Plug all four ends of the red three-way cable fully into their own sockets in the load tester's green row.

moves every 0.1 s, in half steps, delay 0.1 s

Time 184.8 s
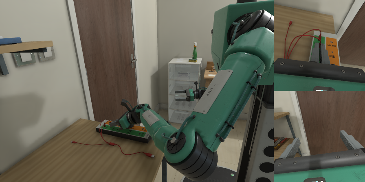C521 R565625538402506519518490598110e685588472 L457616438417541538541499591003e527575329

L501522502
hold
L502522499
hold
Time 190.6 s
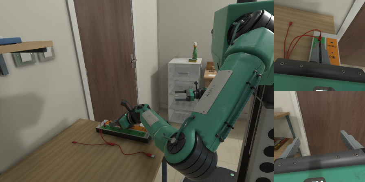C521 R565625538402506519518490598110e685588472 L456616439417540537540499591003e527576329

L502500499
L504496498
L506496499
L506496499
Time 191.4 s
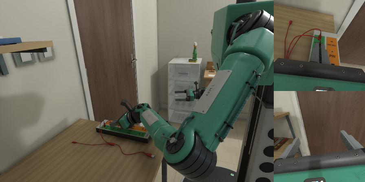C521 R565625538402506519518490598110e686588472 L457616438417542537541499591003e527575328

L500514500
hold
hold
hold
L500506500
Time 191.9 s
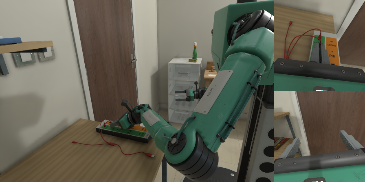C521 R565625538402506519518490598110e685588472 L457616438417541538541499591003e528576329

L500500500
L500496500
L497494499
hold
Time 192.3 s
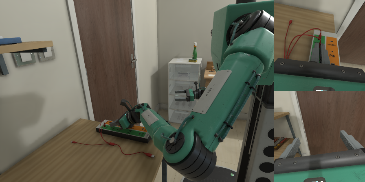C521 R565625538402506519518490598110e685588472 L457616438418543537541499591003e527575328

L499498498
L499502498
L503508501
L503510501
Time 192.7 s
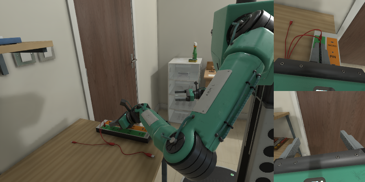C521 R565625538402506519518490598110e686588472 L456616438417542537541499591003e527575328

L503514501
hold
hold
L502508499
L502500499
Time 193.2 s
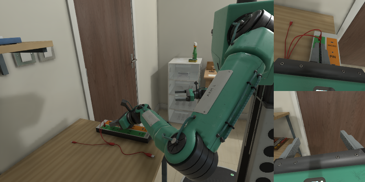C521 R565625538402506519518490598110e685588472 L456616438417541537541499591003e528576329

L503498501
L505496502
hold
L503500501
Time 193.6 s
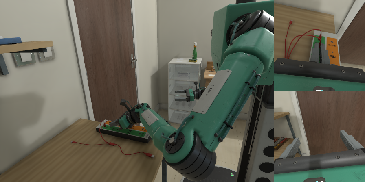C521 R565625538402506519518490598110e685588472 L456616438417543537541499591004e527575328

L502504499
L502506499
L502510499
L502510499
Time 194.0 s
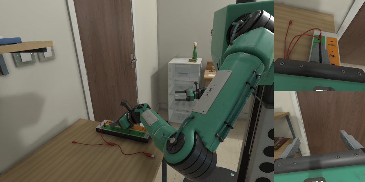C521 R565625538402506519518490598110e686588472 L457616438417542537541499591003e527575328

hold
L502508499
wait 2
L502510499
L502512499
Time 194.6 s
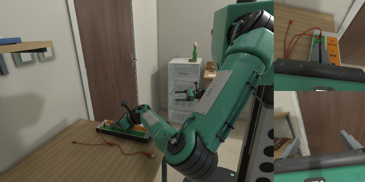C521 R565625538402506519518490598110e685588472 L457617438417541537541499591003e528576329

L502512499
hold
hold
L500512500499500494500
L500512500498500492500
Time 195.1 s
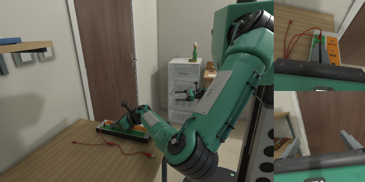C521 R565625538402506519518490598110e685588472 L457617438417541538541499591003e528576329

L500512500496500493500
L500512500496500493500
hold
hold
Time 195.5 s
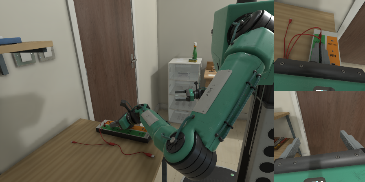C521 R565625538402506519518490598110e685588472 L456617439418544537541499591003e527575329

L502516499
L502520499
L502524499
L500524500
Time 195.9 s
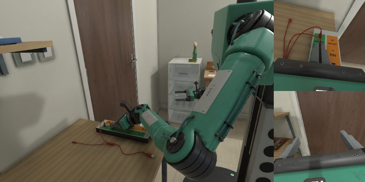C521 R565625538402506519518490598110e685588472 L457618439418544537541499591003e527576329

hold
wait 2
L500516500
L500510500
L500504500
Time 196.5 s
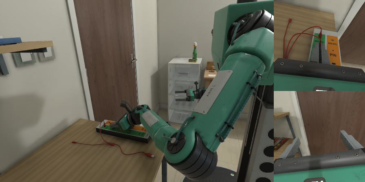C521 R565625538402506519518490598110e685588472 L457618439418543537541499591003e527576329

L500498500
hold
L500496500
hold
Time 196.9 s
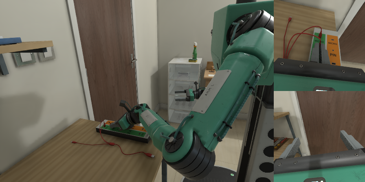C521 R565625538402506519518490598110e686588472 L457618438419546537541499591003e527575329

hold
L500500500
L500502500501500502510
hold
hold
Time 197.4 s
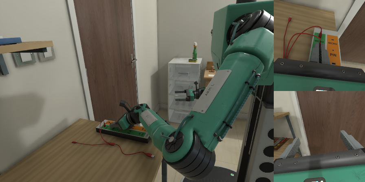C521 R565625538402506519518490598110e686588472 L457618438419545537541498591011e527575329

hold
L506496499
L523482492502498499500
L539462483504496495500
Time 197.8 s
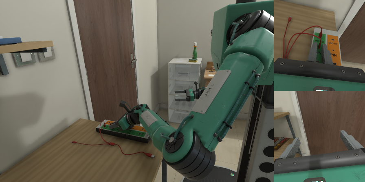C521 R565625538402506519518490598110e685588472 L457618438419545537541498591013e527575329

L532432487514490488500
L514412492526480481500
L488422495541468471500
L467448490552460462503
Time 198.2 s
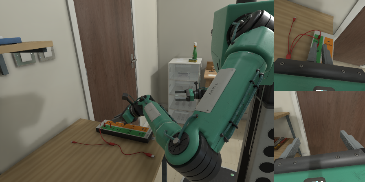C521 R565625538402506519518490598110e685588472 L462605435420548536532485593013e527572324

L452476487558452459500
L443496483559448459500
L440504482558446459500
L440504482554444461504
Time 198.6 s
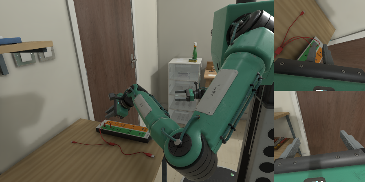C521 R565625538402506519518490598110e685588472 L452599432425558532490442581016e527574327

L441504484553440460500
L439502483551438461500
L439502483551436463500
L439502483549434464504
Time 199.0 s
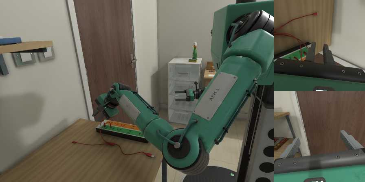C521 R565625538402506519518490598110e686588472 L438600428433568528442428537020e527580336

L440502482545434466500
L438500482544430467500
L439502481543428470500
L440504482541428471503
